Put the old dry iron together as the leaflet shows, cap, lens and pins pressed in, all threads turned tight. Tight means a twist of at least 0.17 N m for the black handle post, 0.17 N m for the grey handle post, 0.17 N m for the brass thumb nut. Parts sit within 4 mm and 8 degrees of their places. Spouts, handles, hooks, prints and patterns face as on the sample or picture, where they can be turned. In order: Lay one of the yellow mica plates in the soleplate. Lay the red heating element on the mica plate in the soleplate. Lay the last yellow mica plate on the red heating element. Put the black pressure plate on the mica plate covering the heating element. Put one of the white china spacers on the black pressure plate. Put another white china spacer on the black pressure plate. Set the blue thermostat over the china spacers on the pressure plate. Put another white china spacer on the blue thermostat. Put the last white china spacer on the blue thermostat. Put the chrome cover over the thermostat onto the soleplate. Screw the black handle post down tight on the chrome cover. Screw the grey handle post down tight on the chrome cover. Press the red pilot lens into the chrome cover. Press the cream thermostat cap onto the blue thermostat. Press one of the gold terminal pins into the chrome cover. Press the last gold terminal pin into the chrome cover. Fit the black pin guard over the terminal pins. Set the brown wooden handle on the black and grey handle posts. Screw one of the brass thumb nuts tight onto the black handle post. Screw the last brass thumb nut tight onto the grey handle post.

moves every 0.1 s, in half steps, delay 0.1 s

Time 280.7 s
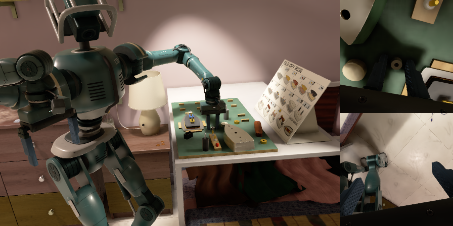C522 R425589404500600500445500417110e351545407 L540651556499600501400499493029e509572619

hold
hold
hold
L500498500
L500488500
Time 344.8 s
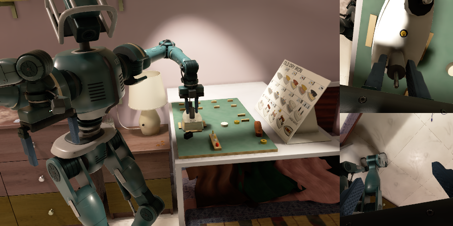C522 R425589404500600500445500417110e351546407 L517633565499600501599501512031e490567633

L500500500500500500484
hold
hold
hold
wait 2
L500500500500544500500
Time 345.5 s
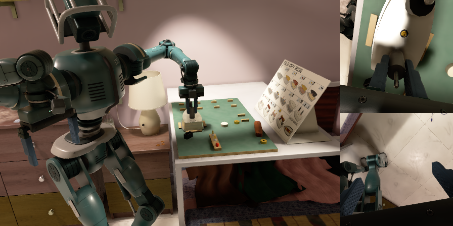C522 R425589404500600500445500417110e351546407 L517633565499600501599501513024e490567633

L500500500500588500500
L500500500500606500500
L500500500500606500500
L500500500500606500500
L500500500500606500500
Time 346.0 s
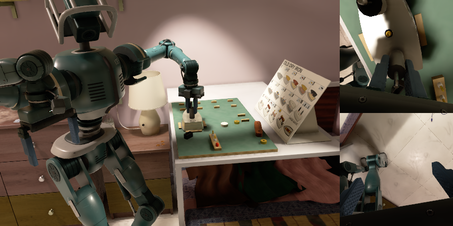C522 R425589404500600500445500417110e351546407 L517633565499600501583501445024e490567633

L500500500500606500500e503506500
L500500500500606500500
L500500500500606500500
L500500500500606500500
L500500500500606500500
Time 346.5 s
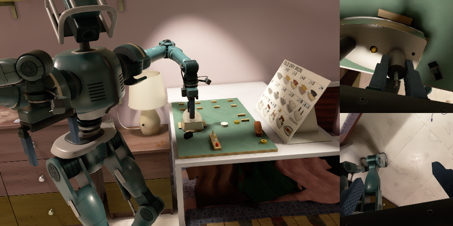C522 R425589404500600500445500417110e351546407 L517633565499600501500501400024e490567633

L500500500500608500500
L500500500500608500500
L500500500500606500500
L500500500500606500500
Re499500499 L500500500500606500500e500506500
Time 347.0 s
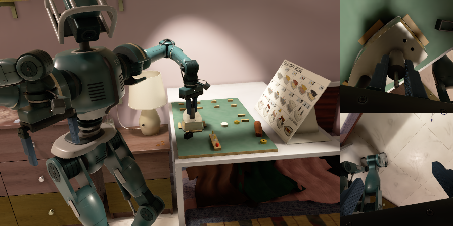C522 R425589404500600500445500417110e351546407 L517633564499600501416500445024e491567633

L500500500500606500500
L500500500500606500500
L500500500500606500500
L500500500500606500500
L500500500500606500500
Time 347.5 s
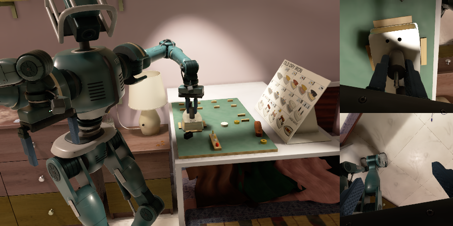C522 R425589404500600500445500417110e351545407 L517633564499600501408499540024e491567633

L500500500500606500500
L500500500500608500500
L500500500500608500500
L500500500500606500500e500504503
L500500500500606500500
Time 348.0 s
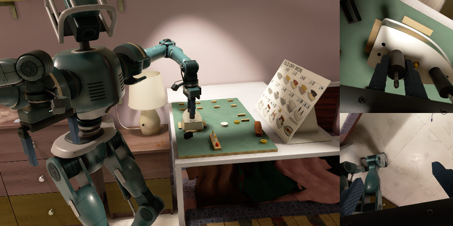C522 R425589404500600500445500417110e351545407 L517633565499600501483499599024e491566633

L500500500500606500500
L500500500500606500500
L500500500500606500500
L500500500500598500500
L500500500500562500500
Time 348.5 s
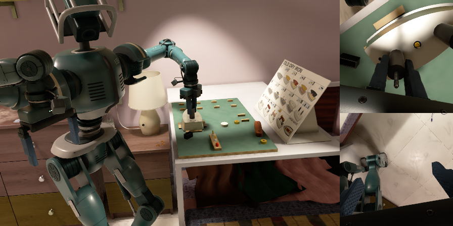C522 R425589404500600500445500417110e351546407 L517633565499600501573500569024e491566633

L500500500500524500500
hold
hold
L500500500500500500510
L500500500500500500507
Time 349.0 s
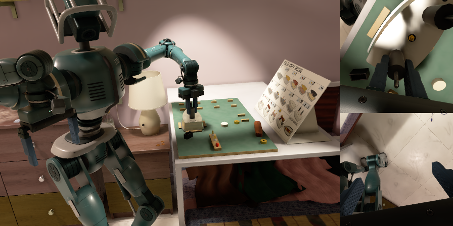C522 R425589404500600500445500417110e351546407 L517633565499600501589500546024e491566633

hold
hold
L500500500500492500500
L500500500500456500500
Re500498500 L500500500500416500500e500508500
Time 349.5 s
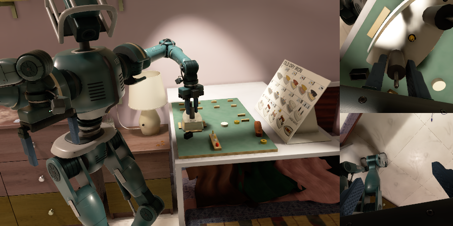C522 R425589404500600500445500417110e351546407 L517633565499600501588500548031e491566633

L500500500500398500500
L501500499500394500500
L500502500500394500500
L500500500500394500500
L499498501500394500500
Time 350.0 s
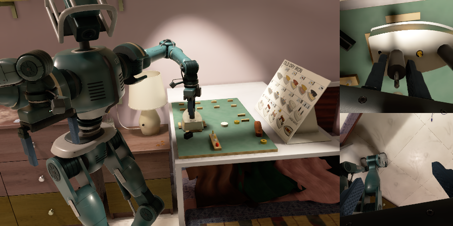C522 R425589404500600500445500417110e351545407 L517633564499600501519499598031e491567633

L500500500500392500500
L500500500500394500500
L500500500500394500500
L500500500500394500500
L500500500500394500500e500504503
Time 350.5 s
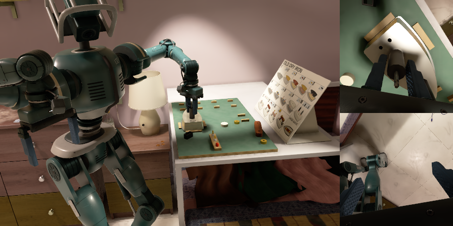C522 R425589404500600500445500417110e351545407 L517633565499600501428498570031e491567633

L500500500500394500500
L500500500500394500500
L500500500500394500500
L500500500500392500500
L500500500500392500500
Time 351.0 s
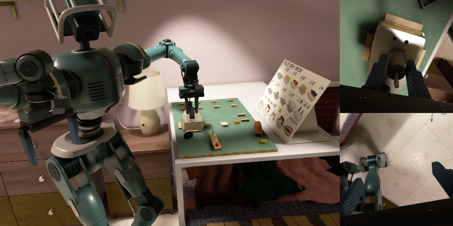C522 R425588404500600500445500417110e351545407 L517633565499600501402499479031e491567633

L500500500500394500500e501504501
L500500500500394500500
L500500500501394499500
L500500500500394500500
L499500499500394500500
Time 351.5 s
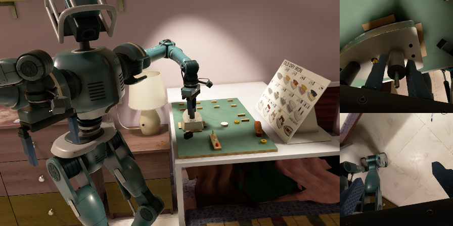C522 R425589404500600500445500417110e351545407 L517633565499600501465501406031e491567633

L500500500500394500500
L500500500500394500500e501504501
L500500500500394500500
L500500500500394500500
L500500500500394500500
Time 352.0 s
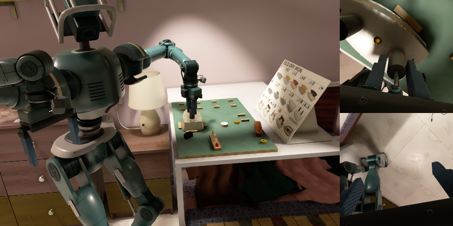C522 R425589404500600500445500417110e351545407 L517633564499600501558501419031e490567633

L500500500500394500500
L500500500500394500500
L500500500500400500500e501504501
L500500500500436500500
hold
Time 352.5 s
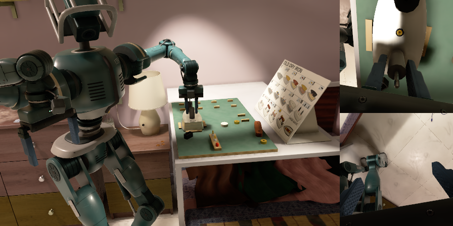C522 R425589404500600500445500417110e351545407 L517633565499600501600501502031e490567633

hold
L500500500500500500484
hold
hold
hold
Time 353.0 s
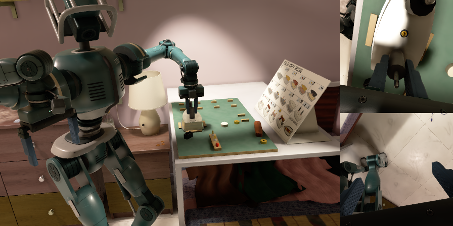C522 R425589404500600500445500417110e351545407 L517633565500600501599500513025e490567633

hold
hold
L500500500500544500500
L500500500501588501500
L500500500501606501500
L500500500500606500500
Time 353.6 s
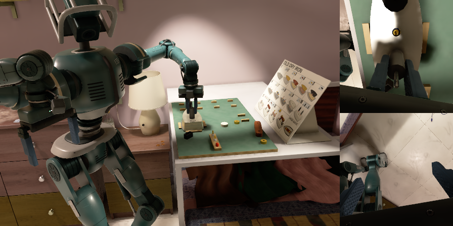C522 R425588404500600500445500417110e351545407 L517633565499600501596501471024e491567633

L500500500501606501500
Re500498500 L500500500501606501500e501506499
L500500500500606500500
L500500500500606500500
L500500500500606500500
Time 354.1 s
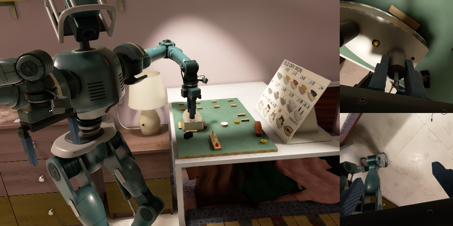C522 R425588404500600500445500417110e351545407 L517633564499600501529501404024e490567633

L500500500500606500500
L500500500500608500500
L500500500500606500500
L500500500500606500500
L500500500500606500500
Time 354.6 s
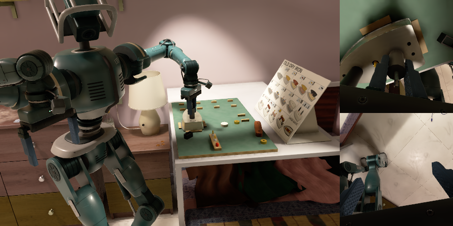C522 R425589404500600500445500417110e351545407 L517633565499600501436500423024e491567633

L500500500500606500500e501504501
L500500500500606500500
L500500500500608500500
L500500500500608500500
L500500500500606500500
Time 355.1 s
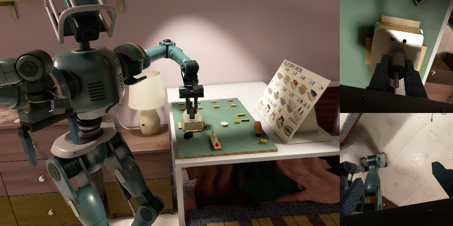C522 R425588404500600500445500417110e351545407 L517633565499600501401499512024e491567633

L500500500500606500500
L500500500500606500500e500504503
L500500500500606500500
L500500500500606500500
L500500500500606500500
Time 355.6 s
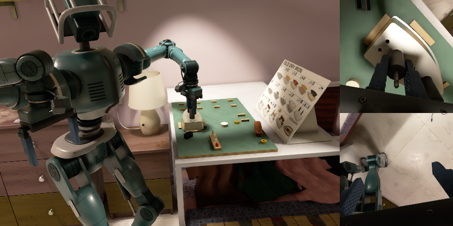C522 R425589404500600500445500417110e351545407 L517633565499600501455498589024e491567633

L500500500500606500500
L500500500500606500500
L500500500500606500500
L500500500500606500500
Re500498500 L500500500500606500500e499506501
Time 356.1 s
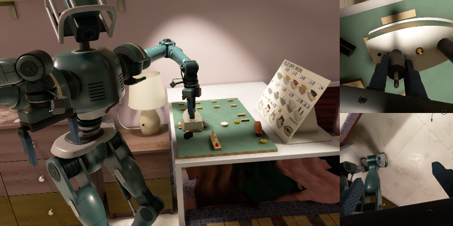C522 R425589404500600500445500417110e351545407 L517633565499600501549499587024e491566633

L500500500500600500500
L500500500500564500500
hold
hold
L500500500500500500500
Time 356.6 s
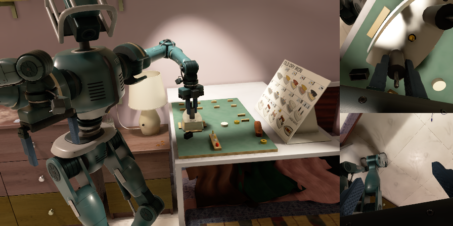C522 R425589404500600500445500417110e351545407 L517633565499600501589500546024e491567633

hold
L500500500500500500510
L500500500500500500507
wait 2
L500500500500492500500
L500500500500456500500
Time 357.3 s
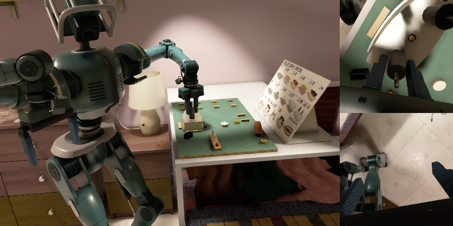C522 R425589404500600500445500417110e351545407 L517633565499600501589500546031e491567633

L500500500500418500500
L500500500500398500500
L500500500500394500500
L500500500500394500500
L500500500500394500500
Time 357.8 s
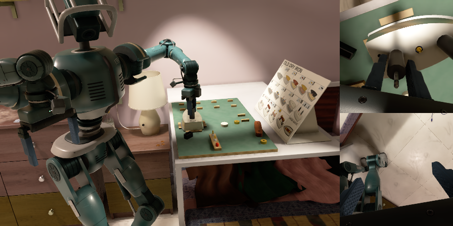C522 R425589404500600500445500417110e351545407 L517633565499600501538499593031e491567633

L500500500500394500500
L500500500500394500500e500504503
L500500500500394500500
L500500500499394499500
L500500500500394500500
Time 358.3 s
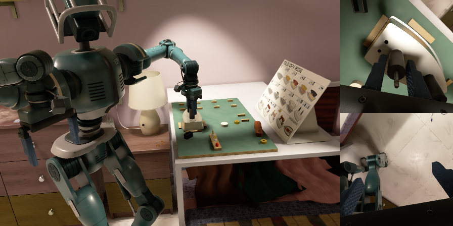C522 R425589404500600500445500417110e351545407 L517633565499600501444498583031e491567633

L500500500500394500500
L500500500500392500500
Re500498500 L500500500500392500500e499506501
L500500500500394500500
L500500500500394500500
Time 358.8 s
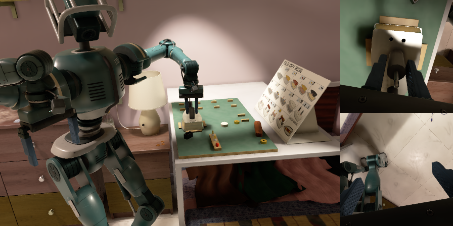C522 R425589404500600500445500417110e351545407 L517633565499600501400499498031e491567633

L499500499500394500500
L500500500500394500500
L500500500500394500500
L500500500500394500500
L500500500500394500500
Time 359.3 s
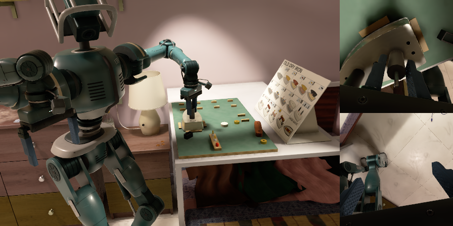C522 R425589404500600500445500417110e351545407 L517633565499600501447500415031e491567633

L500500500500394500500
L500500500500394500500e501504501
L500500500500394500500
L500500500500394500500
L500500500501394501500
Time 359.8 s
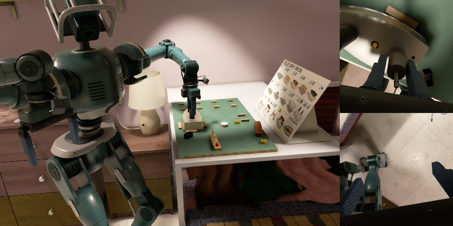C522 R425589404500600500445500417110e351545407 L517633564499600500541501409031e490567633

L500500500501394501500
L500500500500394500500
L500500500500394500500e500504503
L500500500500400500500
L500500500500438500500
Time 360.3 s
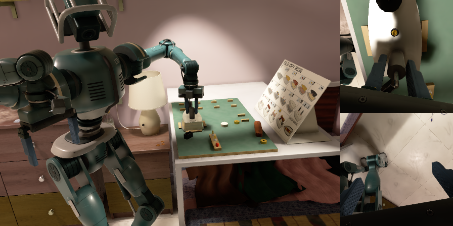C522 R425589404500600500445500417110e351545407 L517633565499600501599501484031e491567633

L500500500500478500500
hold
L500500500500500500484
hold
hold
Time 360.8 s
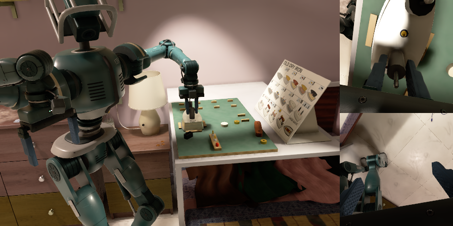C522 R425589404500600500445500417110e351545407 L517633565499600501599501512026e490567633

hold
hold
hold
L500500500500544500500
L500500500500588500500
L500500500500606500500
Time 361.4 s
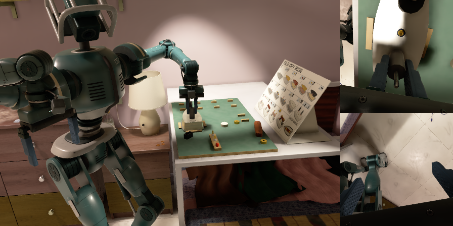C522 R425589404500600500445500417110e351545407 L517633565499600501599501490024e490567633

L500500500500606500500
L500500500500606500500
L500500500500606500500e501506501
L500500500500606500500
L500500500500606500500
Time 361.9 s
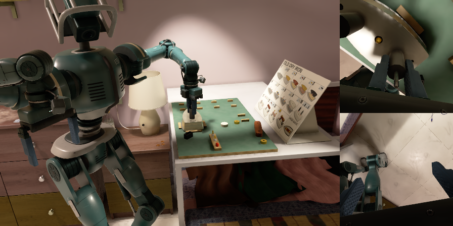C522 R425589404500600500445500417110e351545407 L517633565499600501547501412024e491567633

L500500500500608500500
L500500500500608500500
L500500500500606500500
L500500500500606500500
L500500500500608500500
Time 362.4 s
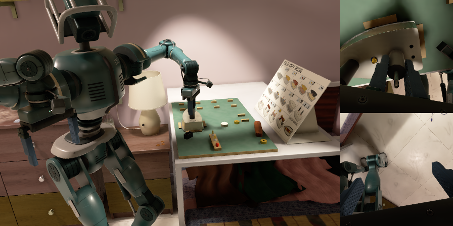C522 R425588404500600500445500417110e351545407 L517633565499600501452501412024e491567633

L500500500500608500500
Re499500499 L500500500500610500500e499506501
L500500500500610500500
L501500499500612500500
L500500500500612500500
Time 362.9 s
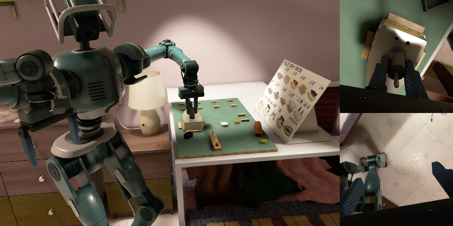C522 R425588404500600500445500417110e351545407 L517633565499600501401499490025e491567633

L500500500500612500500
L500500500500612500500
L500500500500612500500
L499500499500612500500
L499500499500612500500
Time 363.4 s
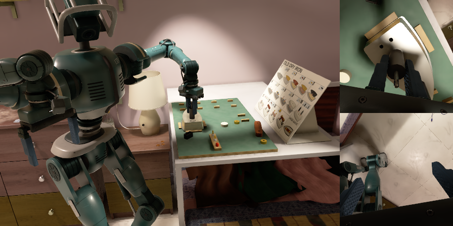C522 R425589404500600500445500417110e351545407 L517633565499600501437499578025e491567633

L500500500500606500500e501504501
L500500500500570500500
hold
hold
hold
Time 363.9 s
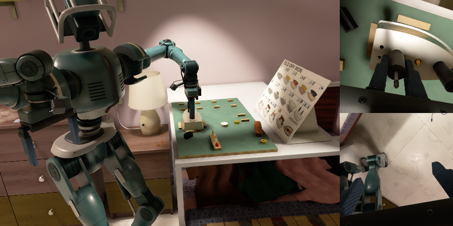C522 R425589404500600500445500417110e351545407 L517633565499600501491499600024e491567633

L500500500500504500510
L500500500500504500508
hold
hold
L500494500
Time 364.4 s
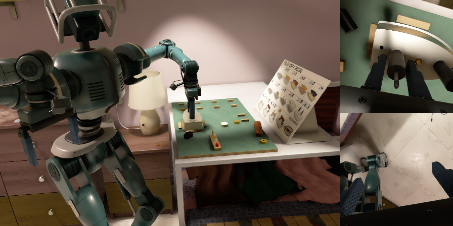C522 R425589404500600500445500417110e351545407 L517633564499600501493499600032e491567633

L500484500
L500466500
L500446500
L503434494500496500500
L505430483500488500500
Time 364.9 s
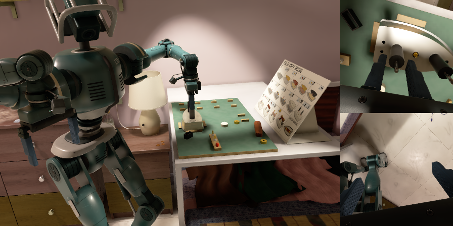C522 R425589404500600500445500417110e351545407 L517624564500600501492499600032e490567634

L517444458500478500500
L530466429501470501500
L535486409501466501492
L537496404500464500500e591506416
L537502404499464499500e579502412
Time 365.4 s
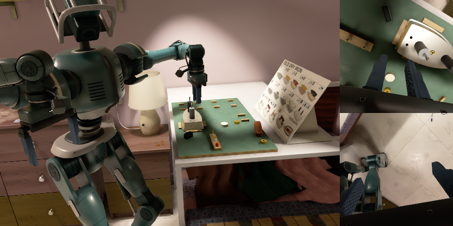C522 R425589404500600500445500417110e351545407 L523614548499600502468498595025e506569622

L539502402499464499500e569502411
L540508404500462500500
L539518405500462500500
L535534412499464499500
L532552421499464499500
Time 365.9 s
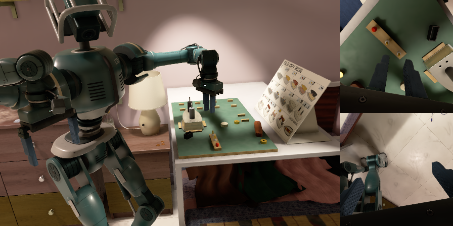C522 R425588404500600500445500417110e351545407 L534617522499600502438498578024e524570597

L527566438499466499500
L518574460499470499500
L511566480499476499500
L504546493499484499500
L501526499499490499500
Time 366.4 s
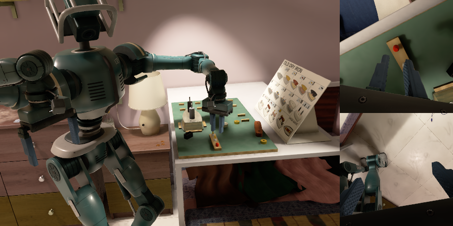C522 R425589404500600500445500417110e351545407 L539633510499600502419498559024e528577583

hold
L500502503500500500500
hold
hold
L500506500
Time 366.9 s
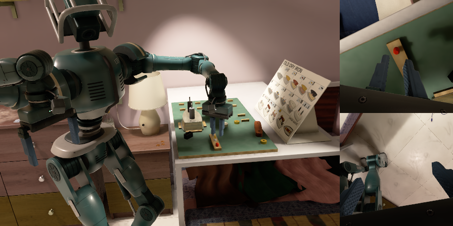C522 R425589404500600500445500417110e351545407 L539636510500600501417499556024e528578583

L500514500
L500526500
L500536500
L500540500
L500536500
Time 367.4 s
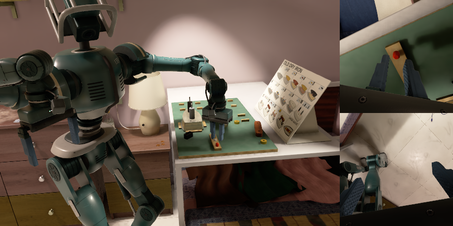C522 R425589404500600500445500417110e351545407 L539642510500600501418499557024e528580583

L500528500
L500518500
L500508500
hold
hold
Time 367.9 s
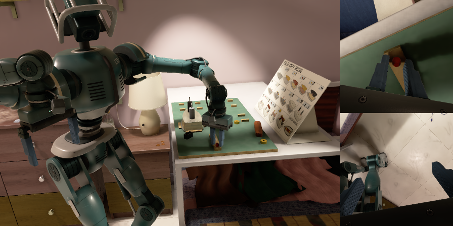C522 R425589404500600500445500417110e351545407 L539647510500600501418499557024e528583583

L500500500500500500482
hold
hold
hold
L500498500
L500488500
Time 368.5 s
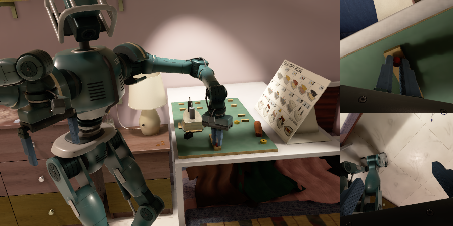C522 R425589404500600500445500417110e351545407 L539647510500600501418499557012e528583583

L500472500500498500500
L497446503500490500500e503474506
L498422509500482500500e503460511
L495406520500476500500e499460521
L489402533501472501500
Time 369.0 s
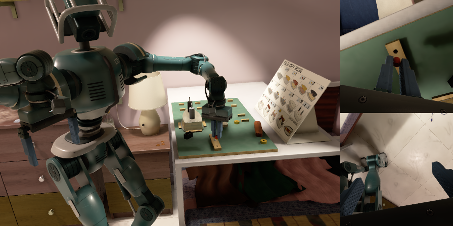C522 R425589404500600500445500417110e351545407 L539636511500600501414499551012e528578584

L484408553501472501500
L480418569500472500500
L478434583500472500500
L474450593501472501500
L473466600501472501500
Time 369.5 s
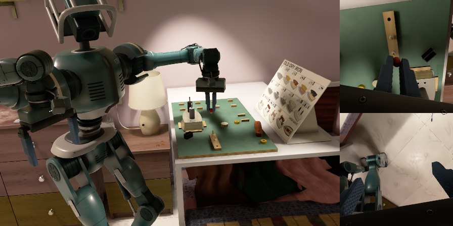C522 R425589404500600500445500417110e351545407 L534613526500600501404500527012e523569599

L472478604501470501500
L470488606501470501500
L470496606500472500500
L470500609500472500500
L470502609501472501500
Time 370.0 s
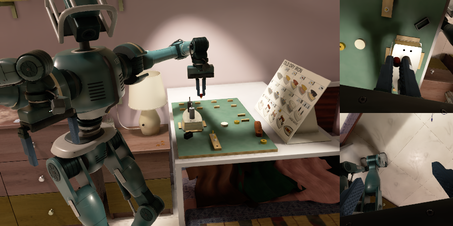C522 R425589404500600500445500417110e351545407 L526607554500600501400500500012e505568623

L470508606501472501500
Re500500500 L472516604501472501500e381504556
L473530600500472500500e377504545
L475546592500472500500e384500532
L482564570501472501500e412496519
